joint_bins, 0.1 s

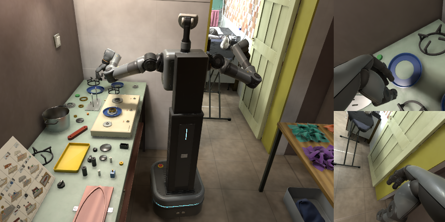R joints -27 61 42 126 47 -92 50, 385 -580 1095, 1 -1 -100, 67 -74 1, 66, tips 17 6 124, 27 88 125, 6 88 125, -13 40 66. L joints 12 65 -8 91 41 -102 102, 498 581 949, 1 -19 -98, 12 -97 19, 18, tips 17 -29 123, 25 -63 124, 6 -64 124, -13 -40 66. Torso joints 688. Base. Camera -1481 364 1762, 85 -15 -50, -15 -99 4

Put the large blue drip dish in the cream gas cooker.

128 128 128 128 128 128 128 175 128 128 128 128 128 128 128 128 128 128 128 128 133 126 126 112 128 132 132 53 128 129 129 128 127 128 128 127 129 128 128 128 129 128 128 128
